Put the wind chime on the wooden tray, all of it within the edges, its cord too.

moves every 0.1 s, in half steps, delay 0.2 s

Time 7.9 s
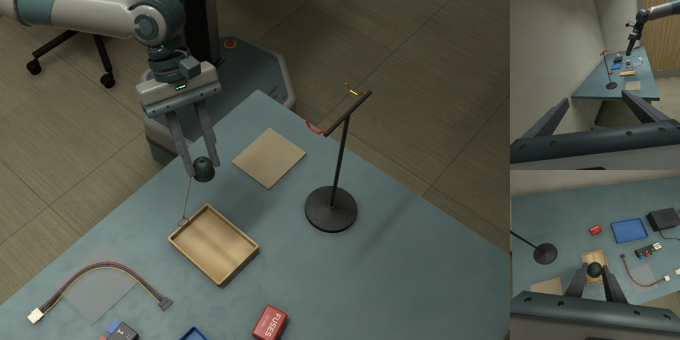C555 R473708396521587456410500457035e382656461 L596683527476529407406516529128e600714657

hold
hold
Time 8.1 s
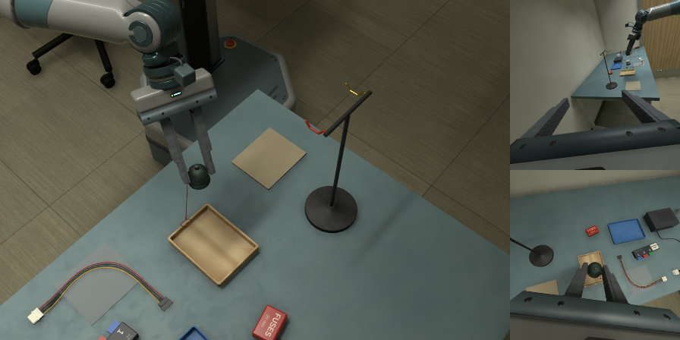C555 R472708393520587455409500458035e382656461 L596683527476529407406516529128e600714657

hold
hold
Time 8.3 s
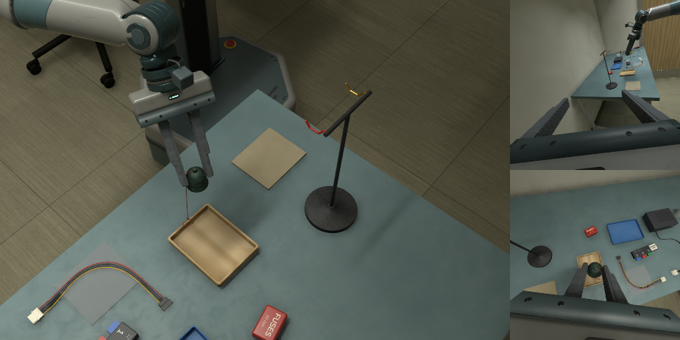C555 R471708392520587455409499458035e382656461 L596683527476529407406516529128e600714657

hold
hold
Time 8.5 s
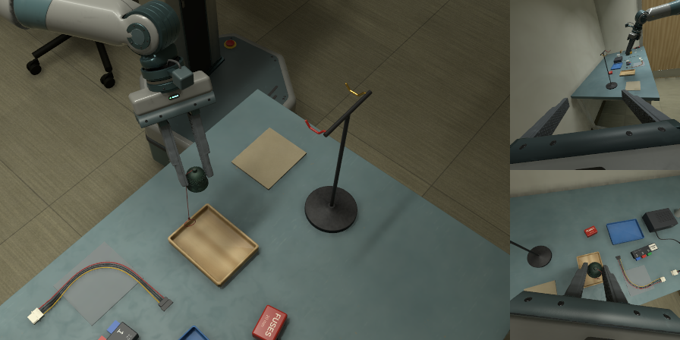C555 R471708392520587455409499459035e382656461 L596683527476529407406516529128e600714657

R500496504
hold
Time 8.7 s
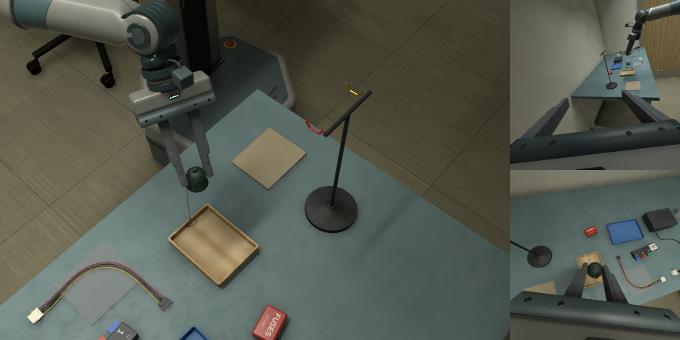C555 R471708392520587455409499459035e382656461 L596683527476529407406516529128e600714657

hold
hold
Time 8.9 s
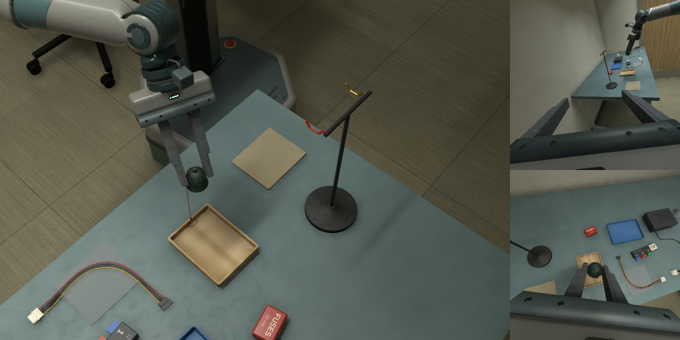C555 R471708392520587455409499459035e382656461 L596683527476529407406516529128e600714657

hold
hold
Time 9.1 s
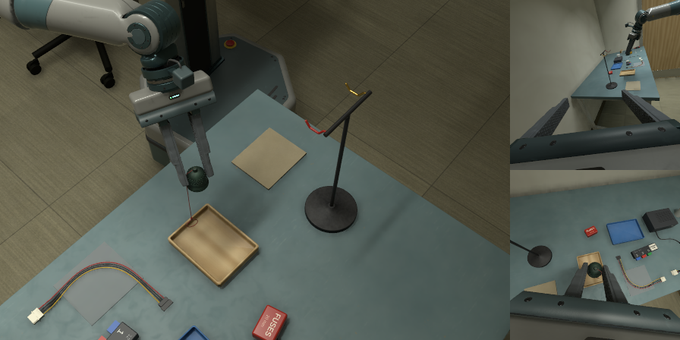C555 R471708392520587455409499459035e382656461 L596683527476529407406516529128e600714657

hold
hold
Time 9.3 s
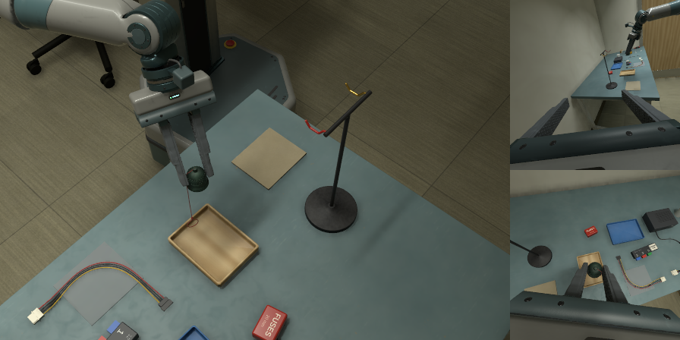C555 R471708392520587455409499459035e382656461 L596683527476529407406516529128e600714657

hold
hold
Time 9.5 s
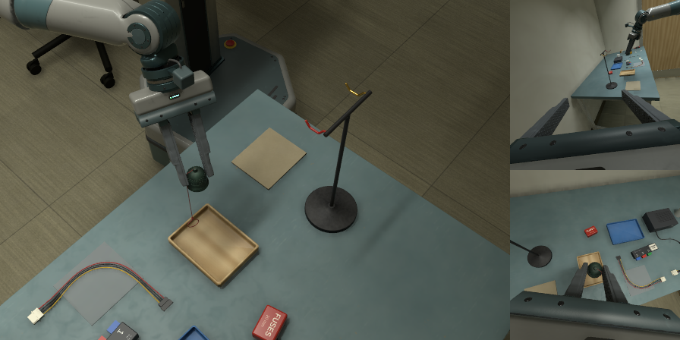C555 R471708392520587455409499458035e382656461 L596683527476529407406516529128e600714657

hold
hold
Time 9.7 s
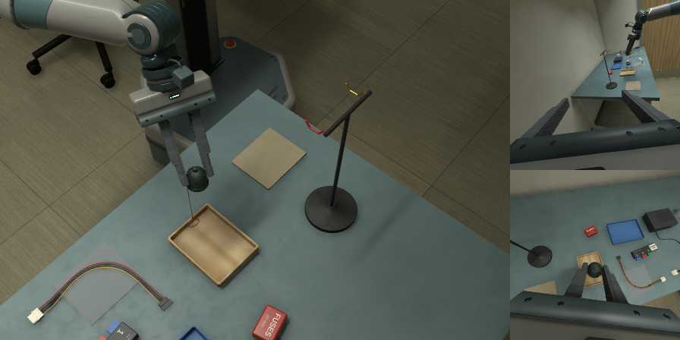C555 R471708392520587455409499458035e382656461 L596683527476529407406516529128e600714657

hold
hold
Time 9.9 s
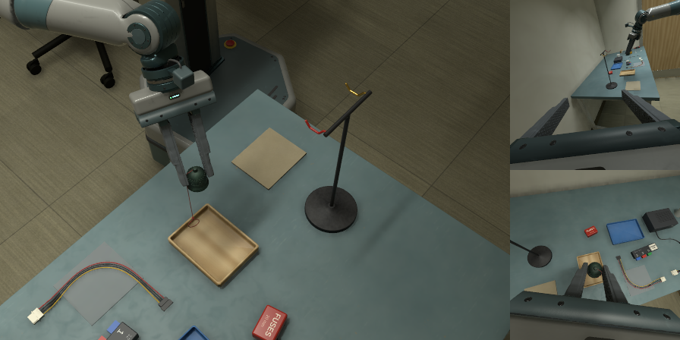C555 R471708392520587455409499458035e382656461 L596683527476529407406516529128e600714657

hold
hold
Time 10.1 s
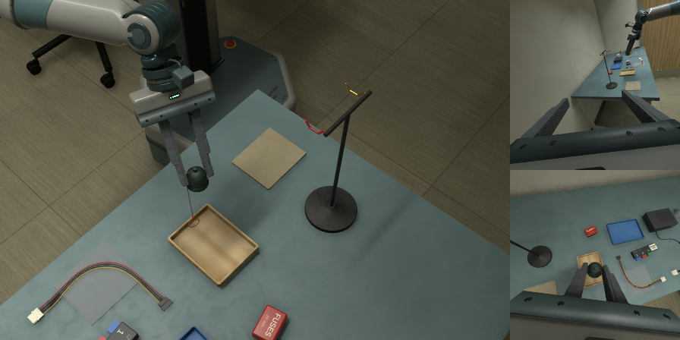C555 R471708392520587455409499458035e382656461 L596683527476529407406516529128e600714657

hold
hold
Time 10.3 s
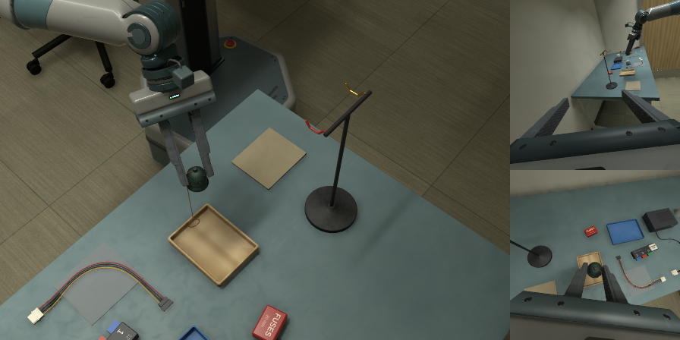C555 R471708392520587455409499458035e382656461 L596683527476529407406516529128e600714657

hold
hold
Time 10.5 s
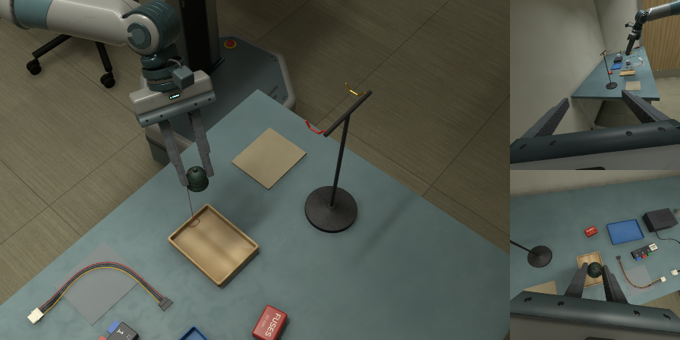C555 R471708392520587455409499459035e382656461 L596683527476529407406516529128e600714657

hold
hold
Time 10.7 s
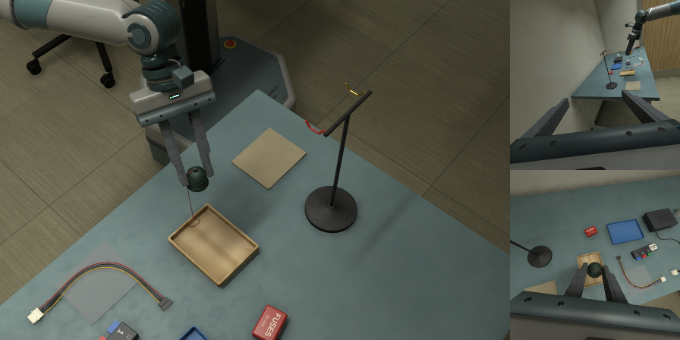C555 R471708392520587455409499459035e382656461 L596683527476529407406516529128e600714657

hold
hold
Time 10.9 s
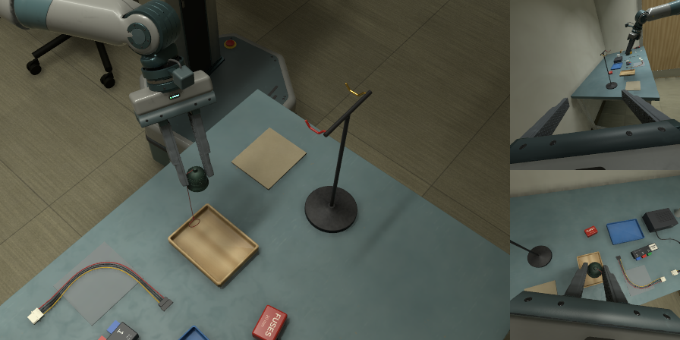C555 R471708392520587455409499459035e382656461 L596683527476529407406516529128e600714657

hold
hold
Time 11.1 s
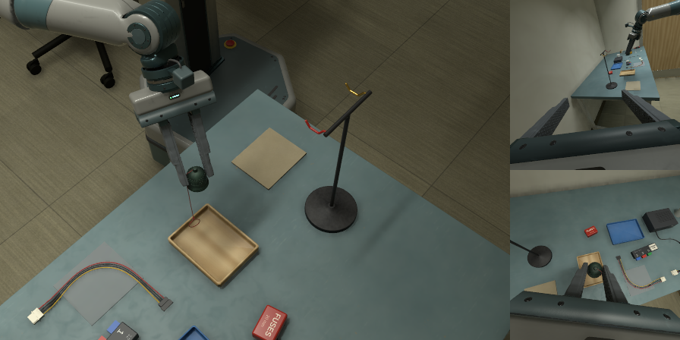C555 R471708392520587455409499459035e382656461 L596683527476529407406516529128e600714657

hold
hold
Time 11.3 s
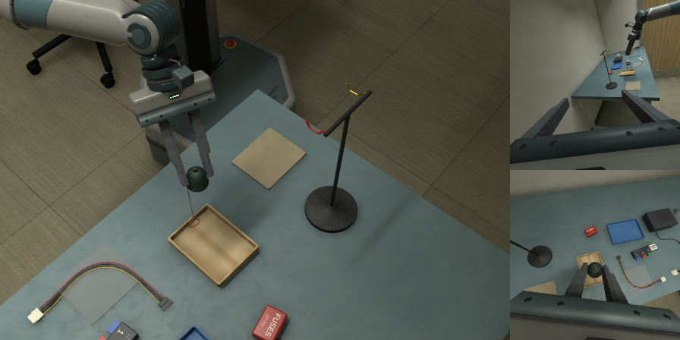C555 R471708392520587455409499459035e382656461 L596683527476529407406516529128e600714657

R504510503499506498500
R508524503499514498500
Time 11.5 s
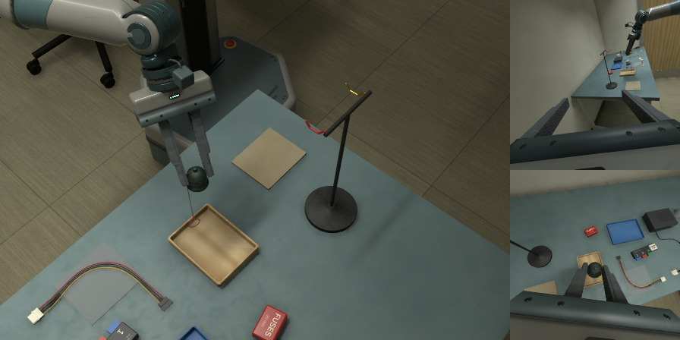C555 R471708392520587455409499459035e382656461 L596683527476529407406516529128e600714657

R513540500500520500500
R516548496500524500500
